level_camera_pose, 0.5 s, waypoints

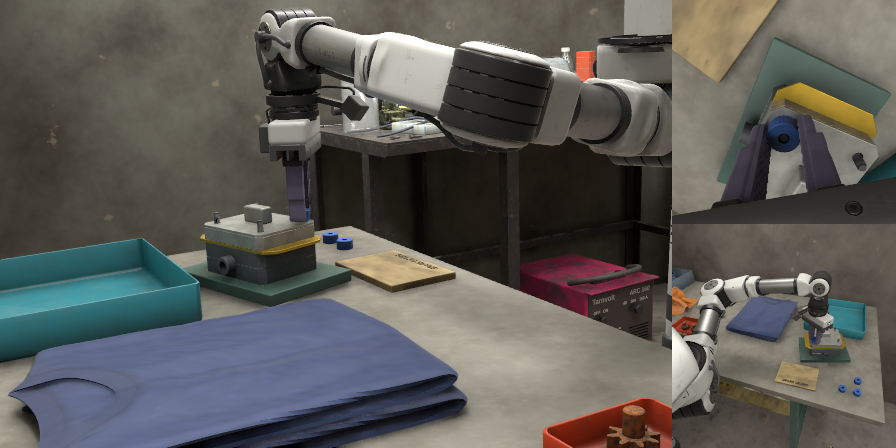R -60 228 1118, -1 100 1, -15 1 -99, 23. Base. Camera 328, -1 22 98, 100 6 0
R485557530499600501485501401023 B500500500

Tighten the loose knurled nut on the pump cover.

R485557529499600501474500403034
